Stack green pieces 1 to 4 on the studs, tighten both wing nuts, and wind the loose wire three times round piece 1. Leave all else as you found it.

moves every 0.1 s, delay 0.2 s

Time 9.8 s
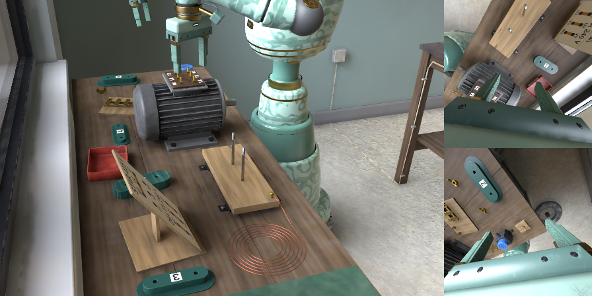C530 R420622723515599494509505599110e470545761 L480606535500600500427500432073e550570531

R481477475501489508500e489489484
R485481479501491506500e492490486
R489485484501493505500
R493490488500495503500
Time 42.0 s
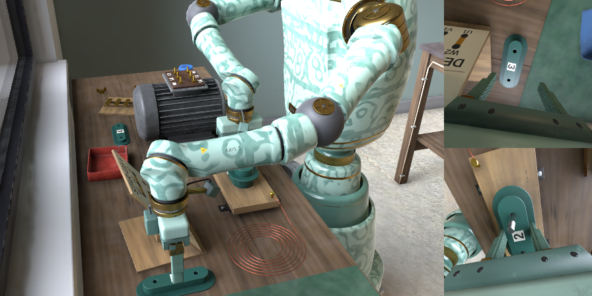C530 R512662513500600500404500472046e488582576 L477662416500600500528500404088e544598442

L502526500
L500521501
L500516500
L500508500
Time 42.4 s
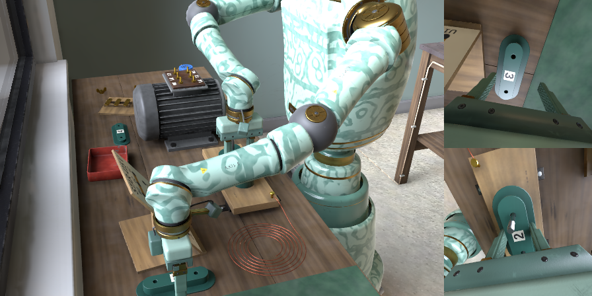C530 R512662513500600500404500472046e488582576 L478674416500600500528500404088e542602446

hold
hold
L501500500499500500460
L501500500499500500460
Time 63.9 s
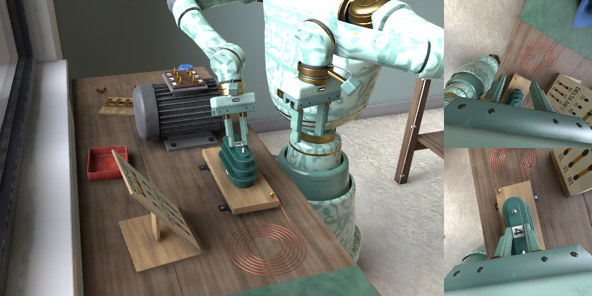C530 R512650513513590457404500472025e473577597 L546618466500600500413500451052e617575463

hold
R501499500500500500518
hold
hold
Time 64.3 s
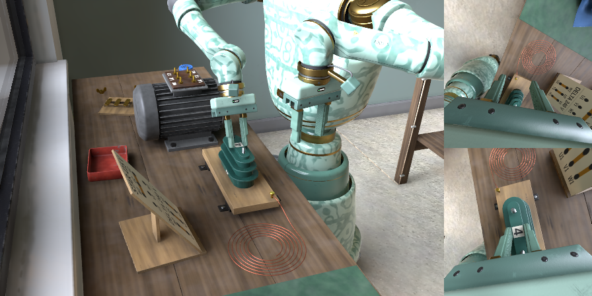C530 R512650513513590457404500472042e473577597 L546618466500600500413500451052e617575463

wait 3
R500496501
R500490500
R498481503500501501493
R495472508501502501500
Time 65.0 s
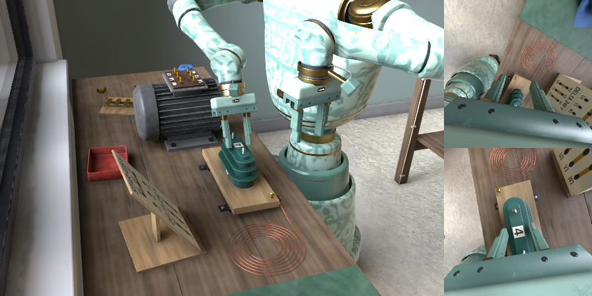C530 R512649513513590457404500472043e473575597 L546618466500600500413500451052e617575463

R490469518501504500500
R482472531502507500500e485470527
R477474540503509500500e484468534
R475475544504510500500
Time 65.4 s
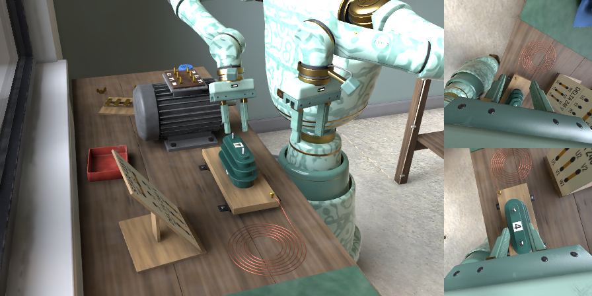C530 R509638519510590458403500477036e468565604 L546619466500600500413500451052e617575463

R474476545504510500500
R474476545505510500500
R473476546505510500500
R473478547504510500500
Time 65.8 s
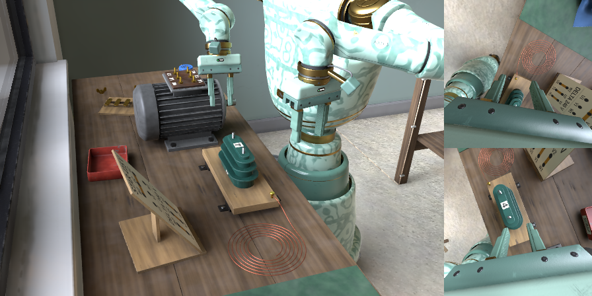C530 R498627537504592461400500491036e463553622 L546618466500600500413500451052e617575463

R473480548504511500500
R472483549505511500500
R472486549505511500500
R472489549504510499500
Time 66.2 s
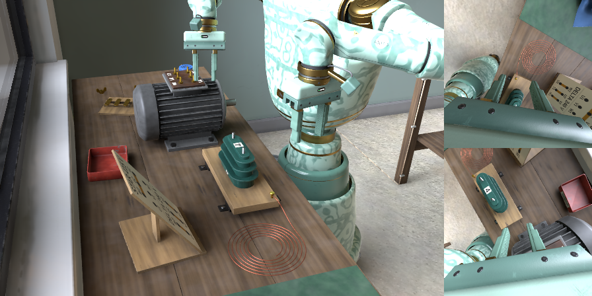C530 R486618557498594466400501507036e462545644 L545618466500600500413500451052e617575463

R472492550504510499500
R471495551505511499500
R471498551505511499500e514505548
R471499551504511499500e517508547
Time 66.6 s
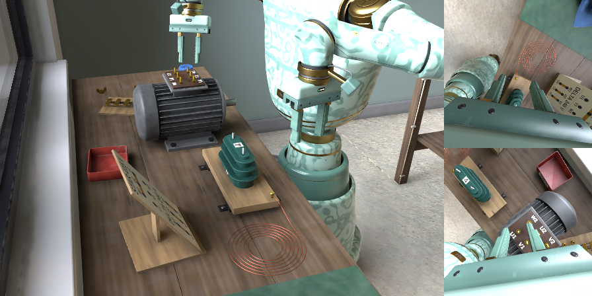C530 R474614578495596471402501522036e466546667 L545618466500600500413500451052e617575463

R471500551504511499500
R471501551505510499500
R471503551505510499500
R472506551504511499500
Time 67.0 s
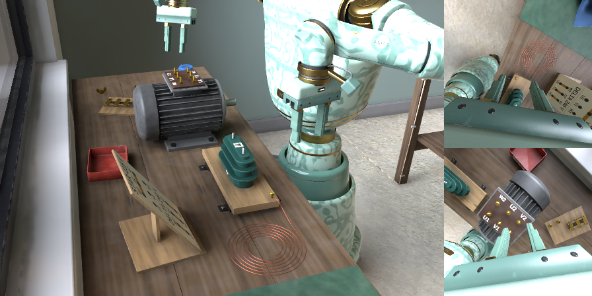C530 R462613600492597477407501537036e473551686 L546618466500600500413500451052e617575463

R472510551504512498500
R472514550504512498500
R473519549504511498500
R475524547505511498500
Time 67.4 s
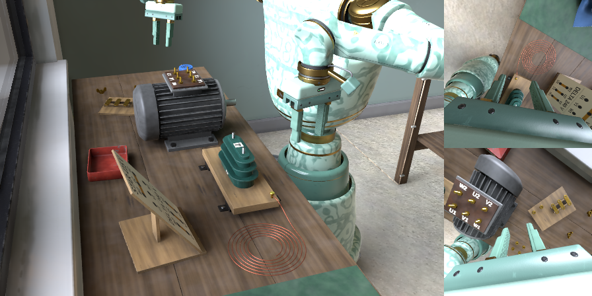C530 R450616621492598483414502551036e482561699 L546618466500600500413500451052e617575463

R476529545505511498500
R477533543504511498500
R478536541503511498500
R479538540503511498500
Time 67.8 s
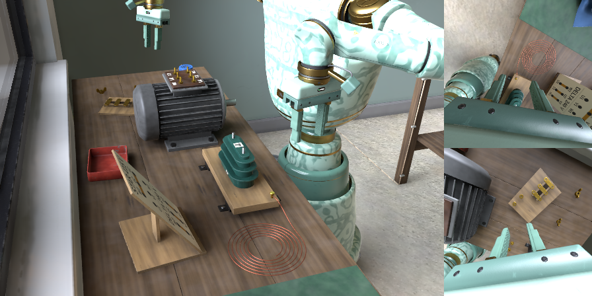C530 R440627640493599489423501564036e487569705 L546618466500600500413500451052e617575463

R480539539503511498500
R480539538503511498500
R480539538503510498500
R480539538503510498500e490506491
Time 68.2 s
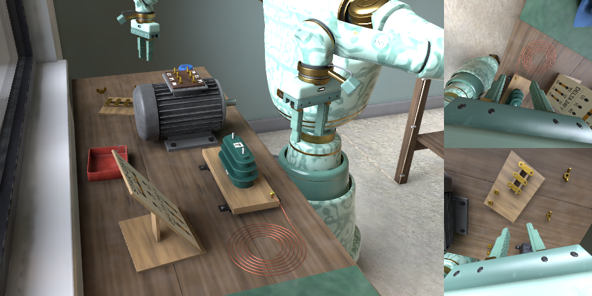C530 R431643657496600494435502576036e487571705 L546618466500600500413500451052e617575463

R481537536503510498500e489507489
R483534533503509498500e487507487
R487526526502507499500e488506488
R491517517502505500500
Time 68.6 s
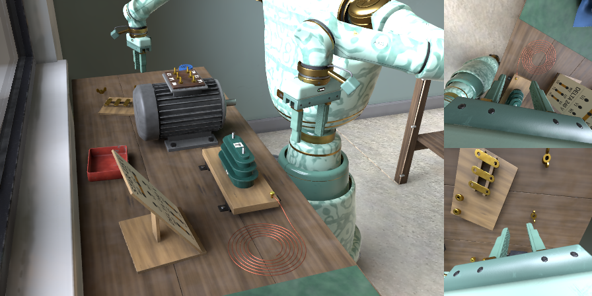C530 R422659672499600498447501584036e482574700 L545618466500600500413500451052e617575463

R495510509
R498504504
hold
hold
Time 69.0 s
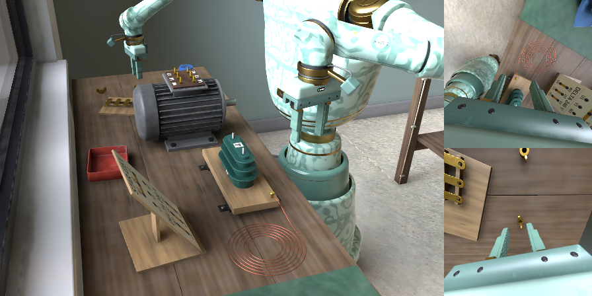C530 R419666678500600500452500588036e479575698 L545618466500600500413500451052e617575463

hold
hold
R500504501500501500500
R501509502500502500500
R501515503500503500500
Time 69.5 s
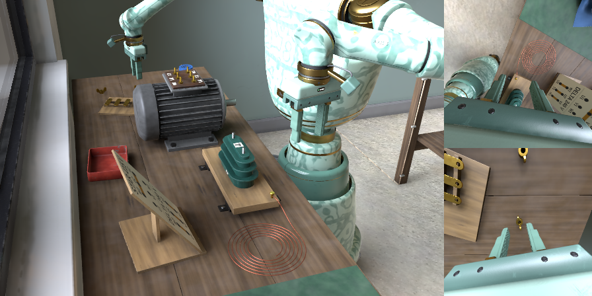C530 R419666678500600500452500588036e479575697 L546618466500600500413500451052e617575463

R500520503500503500500
R500522502500502500500
R501520501500501500500
R501515500500501500500
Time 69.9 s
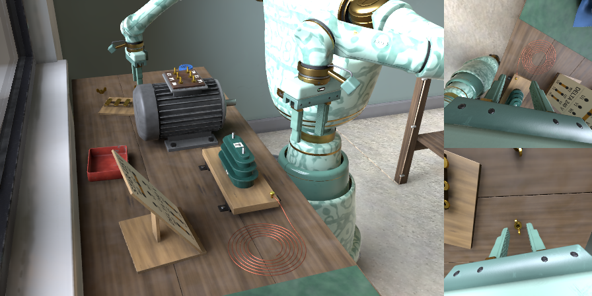C530 R419674679500600500455500589036e477578694 L546618466500600500413500451052e617575463

R501511500
R500505500
hold
R500501500500500500464
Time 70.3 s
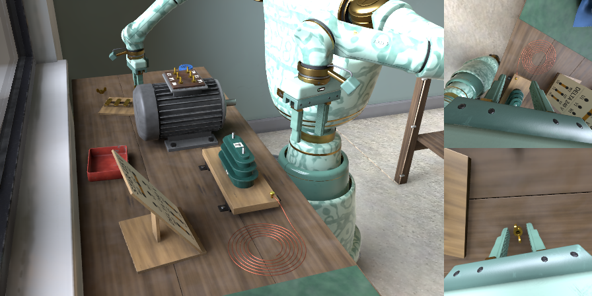C530 R419679679500600500456500590036e476580692 L546618466500600500413500451052e617575463

hold
hold
hold
hold
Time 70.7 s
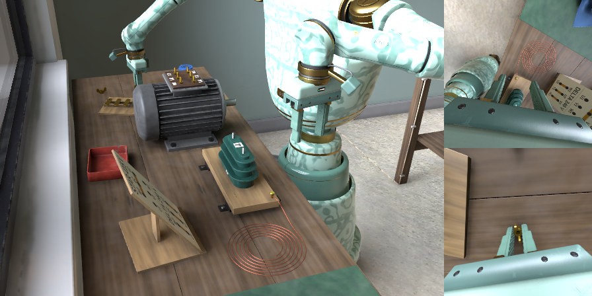C530 R419679679500600500456500590017e475580692 L546618466500600500413500451052e617575463

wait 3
R500494501
R500486500
R502476498500499500500
R507468494500498500500
R516465486500495500500
R525464478500492500500
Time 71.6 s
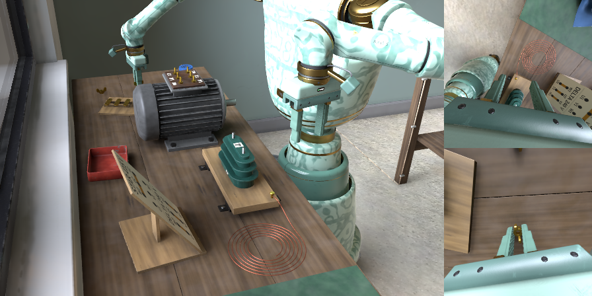C530 R420672679500600500455500589017e479577697 L545618466500600500413500451052e617575463

R530464473500490500500
R532463471500489499500
R533464471500489499500
R533464471500489499500
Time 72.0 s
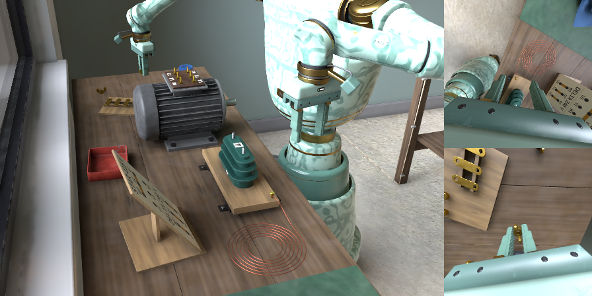C530 R430657669499600500445499583017e488574706 L546618466500600500413500451052e617575463

R533464471500489499500
R533464470500489499500
R533466468500489499500
R533468467500489499500
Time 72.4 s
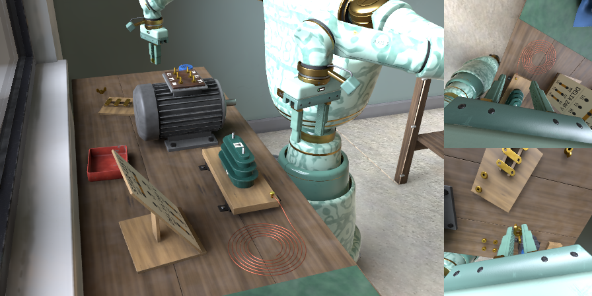C530 R444641657499600500432499573017e493573709 L546618466500600500413500451052e617575463

R534471464500488499500
R534474461499488499500
R533479458499488499500
R533484456500489498500
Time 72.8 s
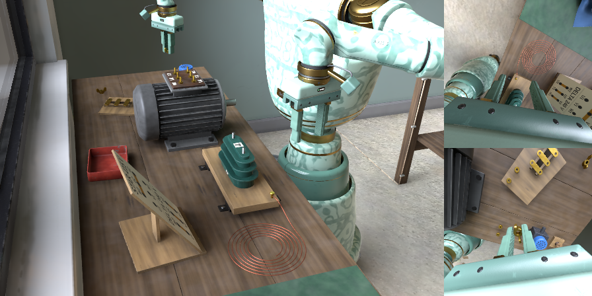C530 R458628642499600500421499561017e489571706 L546618466500600500413500451052e617575463

R533489453500489499500e465482466
R532493451499488499500
R531496451499488499500
R531499451500489499500
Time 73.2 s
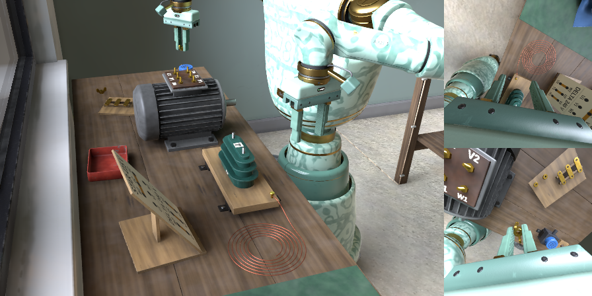C530 R472622623499600500412499547017e475564693 L545618466500600500413500451052e617575463

R530500450500489499500
R530500449499489499500
R529501449499489499500
R528503450499489499500
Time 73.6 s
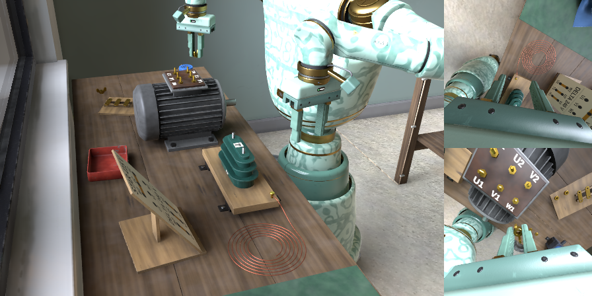C530 R484621602499600501405499532017e463558667 L545618466500600500413500451052e617575463

R526505448499489499500
R525507447499489499500
R523509447499489499500
R521511447499488499500
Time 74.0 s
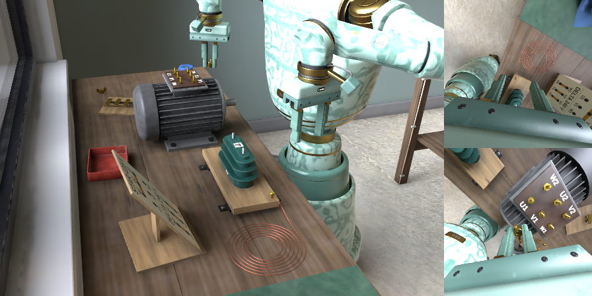C530 R495623580499600501401499517017e459556638 L546618466500600500413500451052e617575463

R519514447499488499500
R517516447499489500500
R516518447499489500500e518523451
R515519447499489499500e521526454
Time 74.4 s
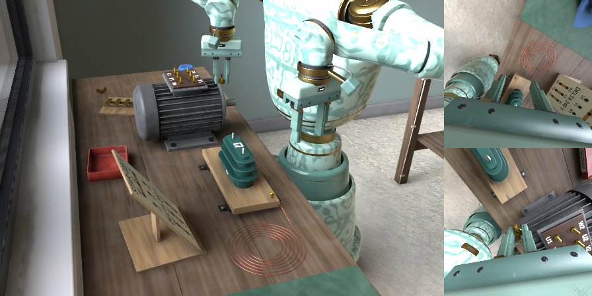C530 R502628558500600501400500500017e464561614 L546618466500600500413500451052e617575463

R514519447499489499500e524526457
R513519448499489500500e528525458
R512517452499490500500
R511515459499492500500
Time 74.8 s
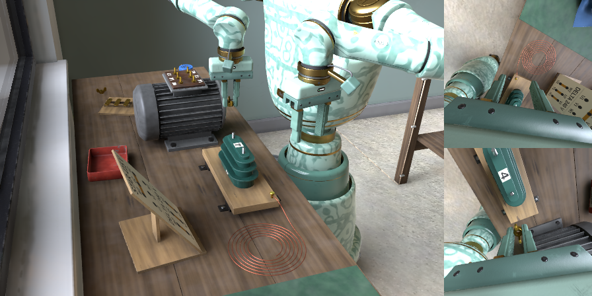C530 R508636536500600501401500484017e474572595 L546618466500600500413500451052e617575463

R509511471499494500500
R506507483499496500500
R503503492
hold
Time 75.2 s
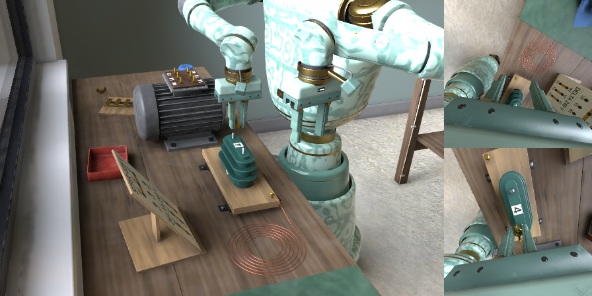C530 R511641520500600501404500473017e483577586 L546618466500600500413500451052e617575463

hold
hold
hold
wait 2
R498501505
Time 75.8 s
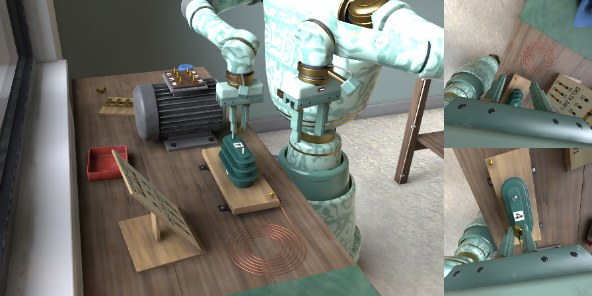C530 R512642519500600500404500472017e484578585 L546618466500600500413500451052e617575463

R495503510
R492505513
R492506512
R495506508
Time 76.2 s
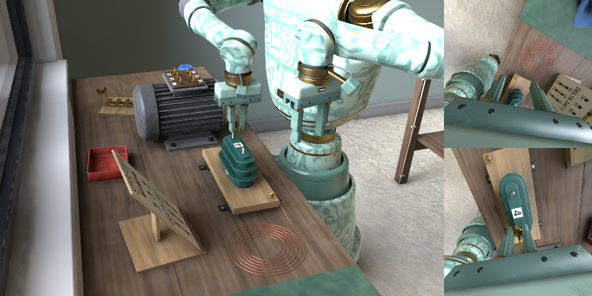C530 R510643522500600500404500472017e481578588 L546618466500600500413500451052e617575463

R499506503
R501506501
R501506500
R500507500
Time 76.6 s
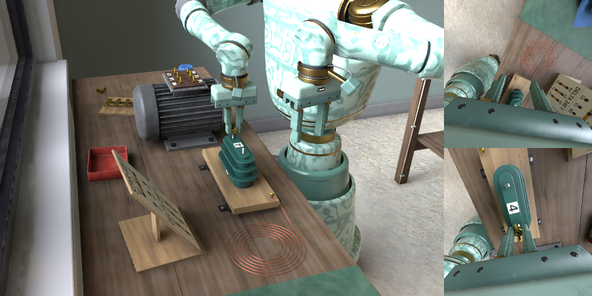C530 R509646524500600500404500472017e479580590 L546618466500600500413500451052e617575463

R500506500
R500503501
R500501501
hold
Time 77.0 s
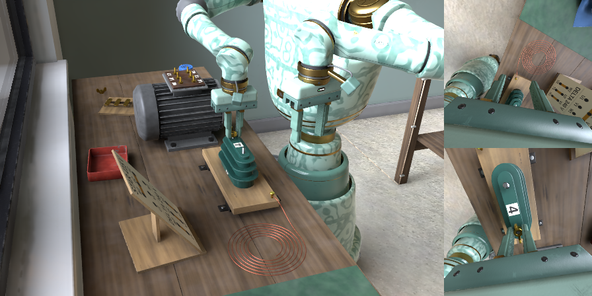C530 R509649524500600500404500472017e480582590 L546618466500600500413500451052e617575463

hold
R501500501500500500519
hold
hold
hold
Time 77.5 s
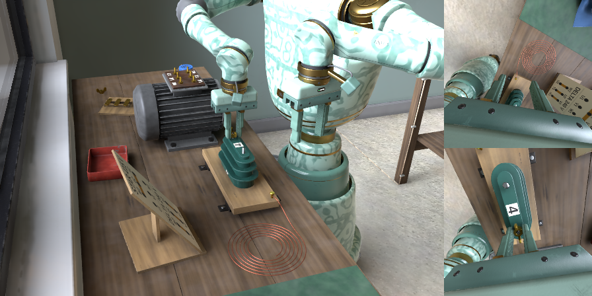C530 R509649524500600500404500472036e480582590 L546618466500600500413500451052e617575463

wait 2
R500497500
R500492501
R501490504
R503493510
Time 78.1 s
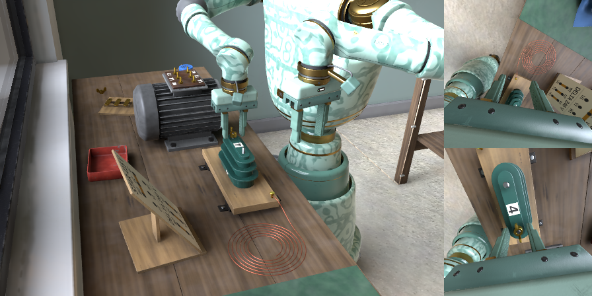C530 R509647524500600500404500472036e479581590 L546618466500600500413500451052e617575463

R504497514500499500500
R506499516500498500500
R509499514500497500500
R513499509500497500500
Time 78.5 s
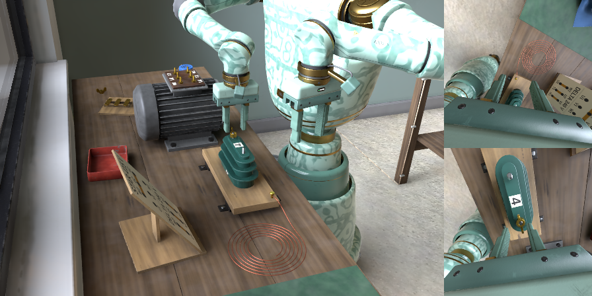C530 R510646530500600500404500471036e477579593 L545618466500600500413500451052e617575463

R516500502501497500500
R517500496501496500500
R515499489500496499500
R511499484500497499500
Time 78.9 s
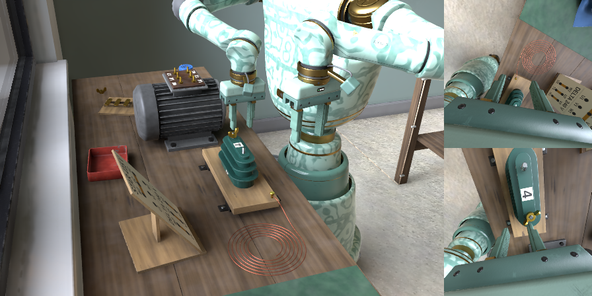C530 R516646531499600500406499466036e478579591 L545618466500600500413500451052e617575463

R505499482500497500500
R499500482499496500500
R493500486499496500500
R488500492500497500500
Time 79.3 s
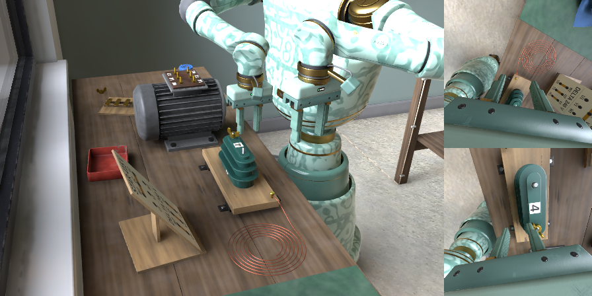C530 R518646524500600500408500462036e483580586 L546618466500600500413500451052e617575463

R484500498500497500500
R482500504499497500500
R483500511499497501500
R487500516500497501500
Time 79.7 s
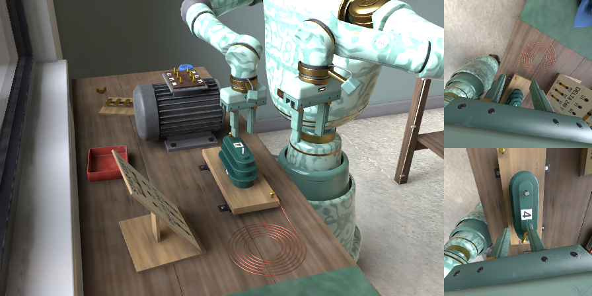C530 R513646522501600500410501457035e482581588 L546618466500600500413500451052e617575463

R493500520500497500500
R499499520500497500500
R505499517500497500500
R510499512500497500500
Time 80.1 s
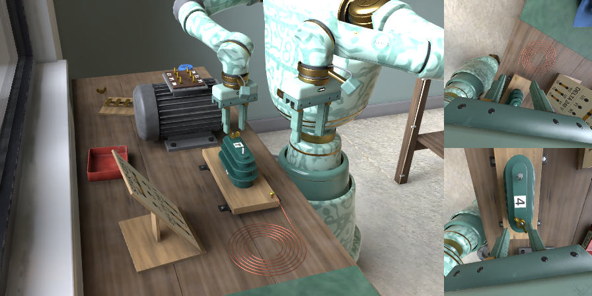C530 R509646530500600499412500453036e476581594 L545618466500600500413500451052e617575463

R515500506501496500500
R517500500501496500500
R517500493500497500500
R514500487500497500500
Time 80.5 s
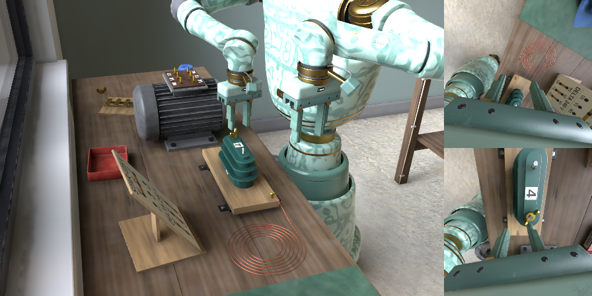C530 R514646532500600500414500449036e476580593 L545618466500600500413500451052e617575463

R510499483500496500500
R504499482500496500500
R496500485500497500500
R490500489500497500500
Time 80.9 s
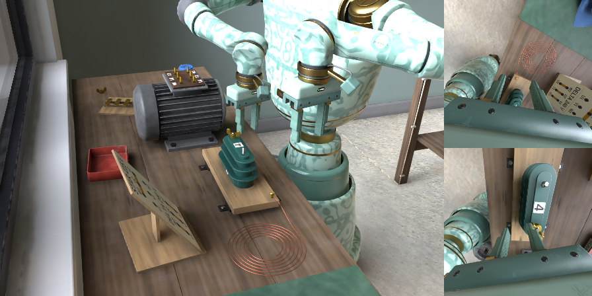C530 R518646526500600500417500444036e482581588 L546618466500600500413500451052e617575463

R486500494499497500500
R483500500499497500500
R482500507500497500500
R484500513500497500500
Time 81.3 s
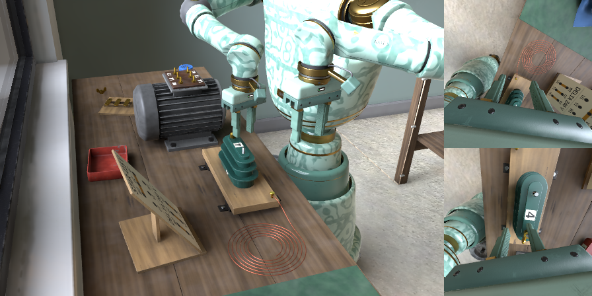C530 R513646523500600500420500441035e482582588 L546618466500600500413500451052e617575463

R488500518500497500500
R494499520500497500500
R501499518500496500500
R507500514500496501500
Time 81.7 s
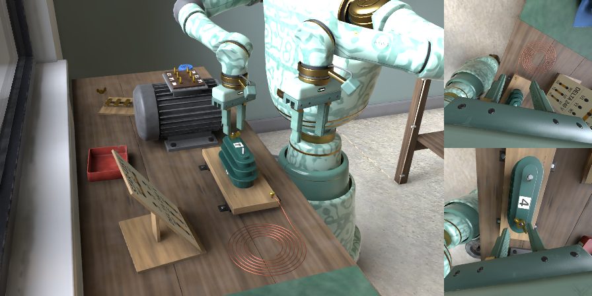C530 R508646529500600500422500437036e476582594 L545618466500600500413500451052e617575463

R512500509500497500500
R517500504501497500500e504503496
R519500497501497500500
R518500490500497500500
